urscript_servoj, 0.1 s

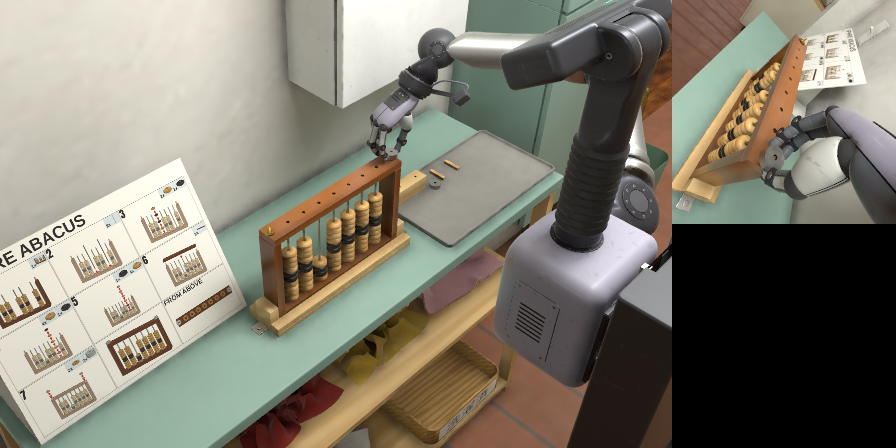R joints 125 55 61 97 -46 -61 -45, 490 -129 226, -1 -1 -100, 26 96 -1, 17, tips 11 25 104, 21 55 105, 5 54 104, -8 34 51. Torso joints 721. Base. Camera -277 762 1086, 54 -52 -66, -70 -71 0
servoj([2.1795, 0.9623, 1.0561, 1.6929, -0.8065, -1.0587, -0.7884])
rq_move(202)
set_thumb([0.011, 0.025, 0.104])
set_index([0.021, 0.055, 0.105])
set_middle([0.005, 0.054, 0.104])
set_ring([-0.008, 0.034, 0.051])
set_torso([0.721])
set_base([0.000, 0.000, 0.0000])

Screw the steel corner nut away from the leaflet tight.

servoj([2.4292, 0.9869, 0.8215, 1.9322, -1.1442, -0.8004, -0.0241])
rq_move(249)
set_thumb([0.014, 0.034, 0.102])
set_index([0.019, 0.050, 0.104])
set_middle([0.005, 0.052, 0.103])
set_ring([-0.008, 0.034, 0.050])
